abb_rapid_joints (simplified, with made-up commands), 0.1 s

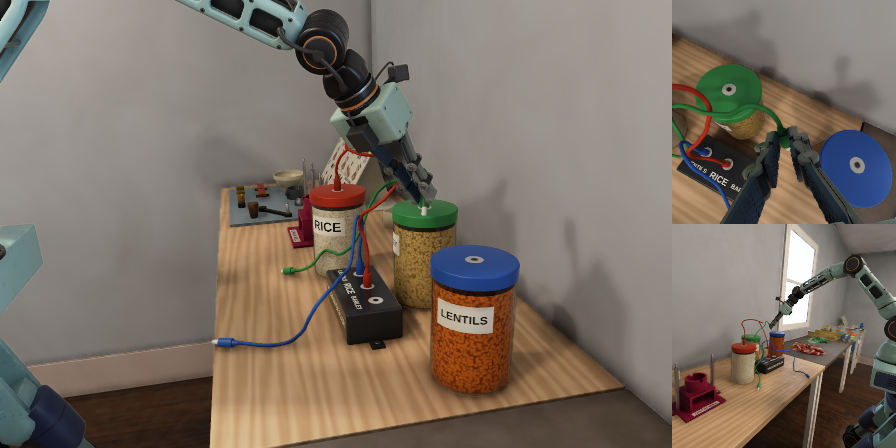R joints 15 37 7 81 22 32 -67, 743 -49 264, 55 18 -82, 60 -77 24, 14. Torso joints 383. Base. Camera 456 -828 487, 18 93 -32, 98 -20 -4
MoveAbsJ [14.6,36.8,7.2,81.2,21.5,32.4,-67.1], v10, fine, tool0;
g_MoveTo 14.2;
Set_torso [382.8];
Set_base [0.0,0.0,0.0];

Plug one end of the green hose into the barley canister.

MoveAbsJ [16.8,39.6,12.9,79.4,27.3,27.9,-68.5], v300, fine, tool0;
g_MoveTo 0.0;
Set_base [0.1,0.1,0.0];
